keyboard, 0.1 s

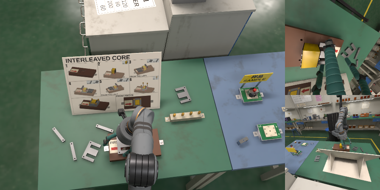R -46 1238 374, -32 95 -4, -36 -16 -92, 98. Base. Camera 2088, 5 89 45, 100 -5 0

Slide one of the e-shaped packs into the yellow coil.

> d3 w1 x11
